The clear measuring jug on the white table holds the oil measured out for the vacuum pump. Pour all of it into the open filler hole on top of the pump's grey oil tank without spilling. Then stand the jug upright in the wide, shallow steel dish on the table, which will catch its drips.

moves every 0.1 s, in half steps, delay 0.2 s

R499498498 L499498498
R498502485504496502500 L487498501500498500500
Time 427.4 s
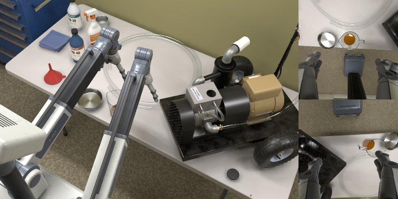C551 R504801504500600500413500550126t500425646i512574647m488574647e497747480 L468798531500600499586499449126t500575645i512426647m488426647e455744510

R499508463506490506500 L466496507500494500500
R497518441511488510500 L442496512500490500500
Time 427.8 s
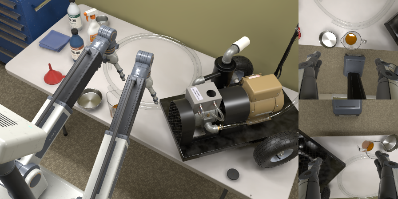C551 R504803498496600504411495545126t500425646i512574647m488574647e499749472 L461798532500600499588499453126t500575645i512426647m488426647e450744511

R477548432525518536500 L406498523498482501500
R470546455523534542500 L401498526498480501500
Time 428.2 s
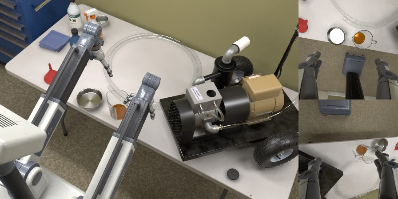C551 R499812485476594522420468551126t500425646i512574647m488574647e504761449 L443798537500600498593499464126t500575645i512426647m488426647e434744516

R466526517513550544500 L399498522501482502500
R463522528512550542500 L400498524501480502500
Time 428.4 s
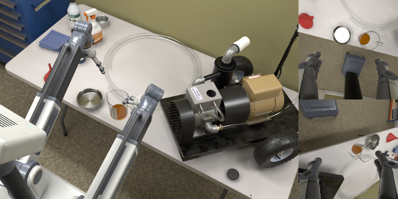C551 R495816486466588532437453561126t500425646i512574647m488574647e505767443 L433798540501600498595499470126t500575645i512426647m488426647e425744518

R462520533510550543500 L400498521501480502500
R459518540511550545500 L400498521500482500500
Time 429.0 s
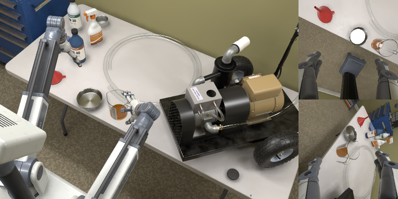C551 R483822498455563564502430571126t500425646i512574647m488574647e500784436 L402798548501600498600499490126t500575645i512426647m488426647e399744524

R447520547517552539500 L418498515503484501500
R447522540519554535500 L433498513503488501500
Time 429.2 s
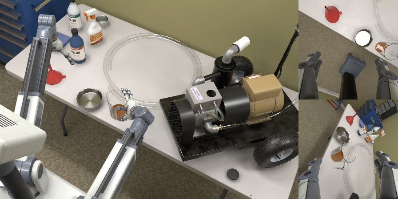C551 R478824504459553574526428565126t500425646i512574647m488574647e493790435 L392798550501600498600499497126t500575645i512426647m488426647e391744526

R449522531518556533500 L447498509500490500500
R453522522517558532500 L466496507500494500500
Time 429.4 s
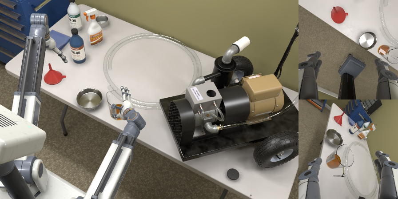C551 R472826509468543584546430554126t500425646i512574647m488574647e485797433 L384798551501600499600499501126t500575645i512426647m488426647e384744527

R455522518518558529500
R459524509518558529500
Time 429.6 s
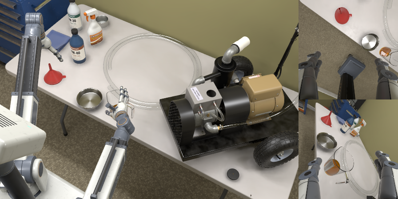C551 R468828512481535592564434539126t500425646i512574647m488574647e475802431 L380798552501600499600499504126t500575645i512426647m488426647e381744529

R463524504519556531500
R467526499518556533500
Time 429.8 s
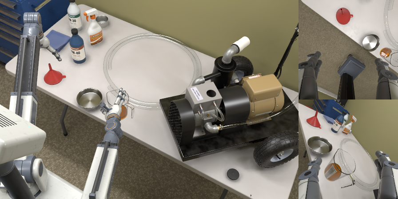C551 R464831514497528596577439520126t500425646i512574647m488574647e465807430 L380798553501600499600499504126t500575645i512426647m488426647e381744529

R472528496518556533500
R475532494517554534500 L501498497
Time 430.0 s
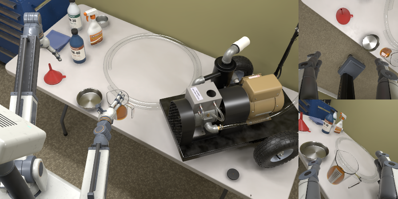C551 R461834514513523597586449500126t500425646i512574647m488574647e455812430 L380798553501600499600499504126t500575645i512426647m488426647e381744528

R477536493518554536500
R482544497516554537500
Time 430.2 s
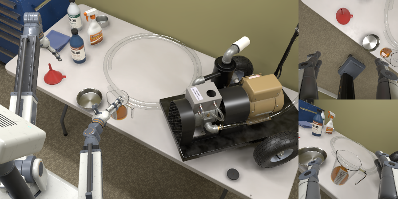C551 R459837513529520594590460481126t500425646i512574647m488574647e446816432 L380798553501600499600499504126t500575645i512426647m488426647e381744528

R484550501512552539500
R487552506509548537500
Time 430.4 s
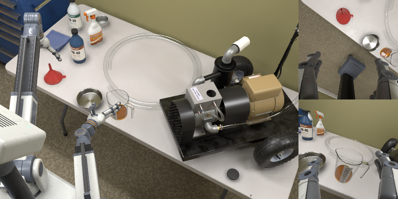C551 R457842513544519588589474462126t500425646i512574647m488574647e437821436 L380798552501600499600499504126t500575645i512426647m488426647e381744528

R490550511504544533500 L501496497
R494544513499536529500
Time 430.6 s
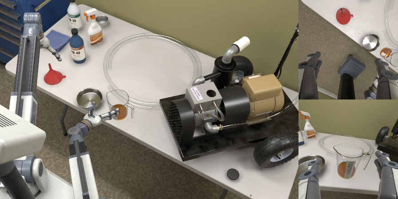C551 R456848513555523580583488446126t500425646i512574647m488574647e430824442 L380798552501600499600499504126t500575645i512426647m488426647e381744528

R497534511498526523500
R500520507497516514500
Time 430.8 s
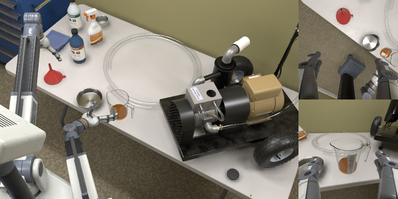C551 R455853515563529572576496435126t500425646i512574647m488574647e425826448 L380798552501600499600499504126t500575645i512426647m488426647e381744528

hold
hold
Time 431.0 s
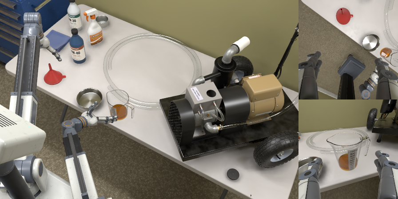C551 R455856515566533568572500430126t500425646i512574647m488574647e424826452 L380798552501600499600499504126t500575645i512426647m488426647e381744528

hold
hold
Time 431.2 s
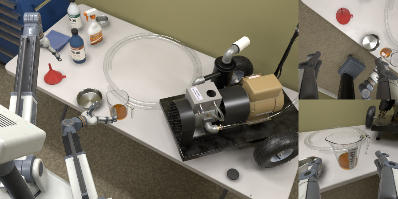C551 R455856516566534567571500430126t500425646i512574647m488574647e423826452 L380798552501600499600499504126t500575645i512426647m488426647e381744528

hold
L501496497
R501496497 L502494496
R502494496
hold
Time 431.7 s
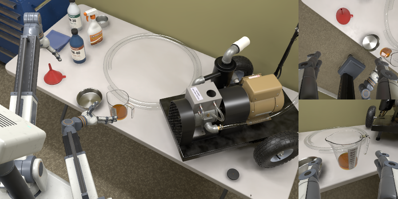C551 R455856516566534567571500430126t500425646i512574647m488574647e423826452 L380798552501600499600499504126t500575645i512426647m488426647e381744528

L501496497
hold
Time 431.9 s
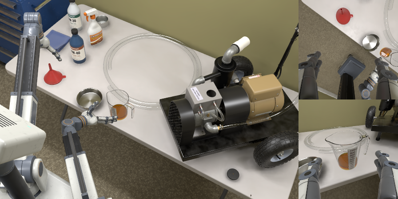C551 R455855515566534567571500430126t500425646i512574647m488574647e424826452 L380798552501600499600499504126t500575645i512426647m488426647e381744528

R504500502
R518512517500498500500
R530522533500494500500
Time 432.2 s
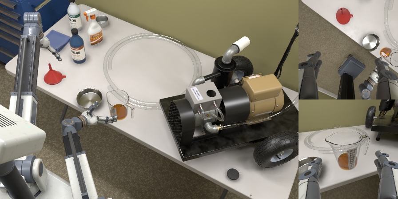C551 R456856516566534567571500430126t500425646i512574647m488574647e424826452 L380798552501600499600499504126t500575645i512426647m488426647e381744528

R541526543501490502500
R542524545501490502500
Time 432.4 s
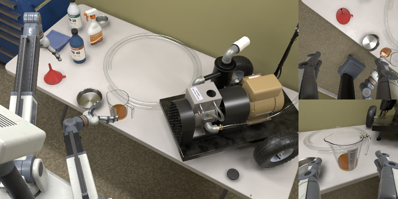C551 R458858519565534568573499431126t500425646i512574647m488574647e427828455 L380798552501600499600499504126t500575645i512426647m488426647e381744528

R540522541
R534518536
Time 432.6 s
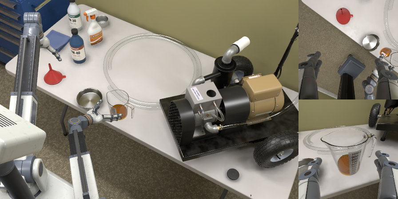C551 R463861524562534571575500434126t500425646i512574647m488574647e431831458 L380798552501600499600499504126t500575645i512426647m488426647e381744528

R528514530
R524508523
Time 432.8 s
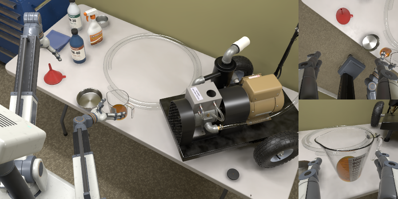C551 R466863528562534571575500434126t500425646i512574647m488574647e434833462 L380798552501600499600499504126t500575645i512426647m488426647e381744528

R513502510
hold
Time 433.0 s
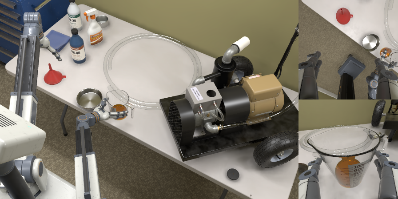C551 R469865531562534571575500434126t500425646i512574647m488574647e436834464 L380798552501600499600499504126t500575645i512426647m488426647e381744528

hold
hold
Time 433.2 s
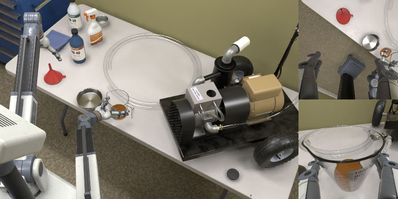C551 R469865531562534571576500434126t500425646i512574647m488574647e437834465 L380798552501600499600499504126t500575645i512426647m488426647e381744528

Rt500501500i500499500m500499500
Rt500505500i500495500m500495500
R500496500
R500494500t500505500i500496500m500496500
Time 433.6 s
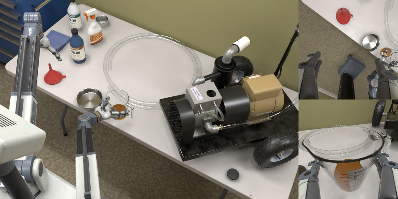C551 R469865531562534571576500434126t500427646i512572647m488572647e437834465 L380798552501600499600499504126t500575645i512426647m488426647e381744528

Rt500498500i500496500m500496500
R501492497i500496500m500496500
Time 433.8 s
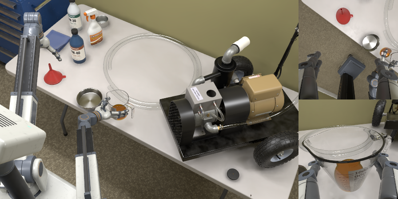C551 R469864532562534571576500435122t500430646i512569647m488569647e437834465 L380798552501600499600499504126t500575645i512426647m488426647e381744528

Ri500496500m500496500
R501494497i500496500m500496500
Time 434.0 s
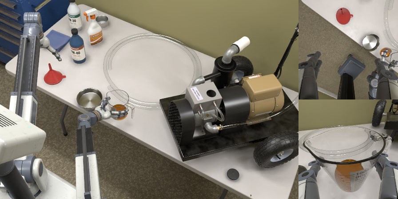C551 R469864532562534571576500434121t500428646i512566647m488566647e437834465 L380798552501600499600499504126t500575645i512426647m488426647e381744528

R501494497i500496500m500496500
Ri500496500m500496500
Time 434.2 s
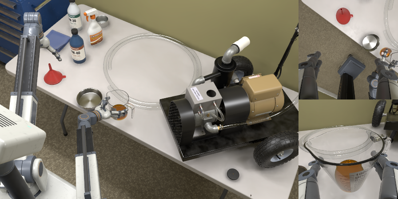C551 R469864532562534571576500434120t500427646i512564647m488563647e437833465 L380798552501600499600499504126t500575645i512426647m488426647e381744528

R501494497i500502500m500496500
R499494498t500501500
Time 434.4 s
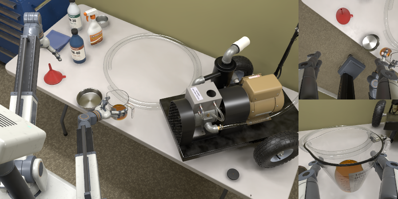C551 R469863531562534571576500434118t500426645i512562647m488561647e437833465 L380798552501600499600499504126t500575645i512426647m488426647e381744528

R499490498t500513503i500492501m500494501
R501480497t500526505i500480502m500484502
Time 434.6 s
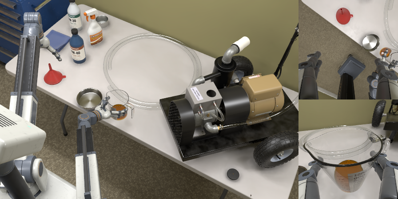C551 R469863531562534571576500434119t500426645i512564647m488560647e437833465 L380798552501600499600499504126t500575645i512426647m488426647e381744528

R502468496t500536504i500473501m500474501
R504450495t500533504m500473501
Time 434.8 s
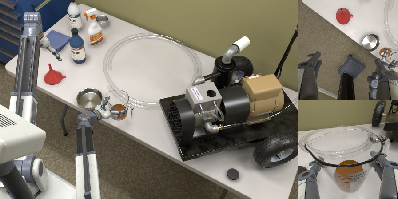C551 R469862532561534571576500435114t500430646i512562647m488561647e437832465 L380798552501600499600499504126t500575645i512426647m488426647e381744528

R506434494t500534503i500471501m500471501
R509418492t500533503
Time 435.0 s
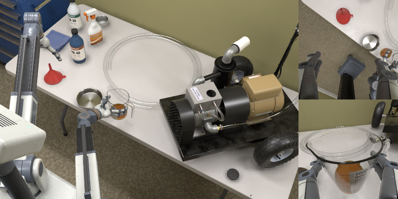C551 R469858531561534571576500434113t500432646i512562647m488561647e437828464 L380798552501600499600499504126t500575645i512426647m488426647e381744528

R513406490
R518396487502502499500
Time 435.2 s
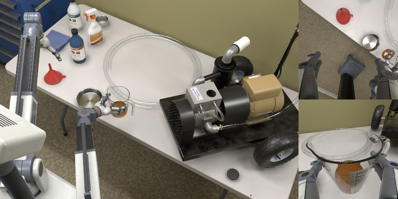C551 R470850531561534571576500435112t500432646i512562647m488561647e438822463 L380798552501600499600499504126t500575645i512426647m488426647e381744528

R521392485
R524392483500504500500
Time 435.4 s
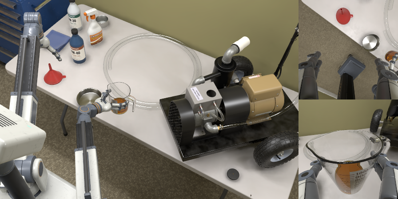C551 R472840530562534571575500434112t500432646i512562647m488561647e439813462 L380798552501600499600499504126t500575645i512426647m488426647e381744528

R527392479500504500500
R532394476502506499500
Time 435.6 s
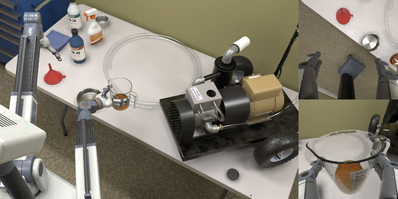C551 R474829528562534570575500433112t500432646i512562647m488561647e441804460 L380798552501600499600499504126t500575645i512426647m488426647e381744528

R537396472502506499500
R542400472500506500500
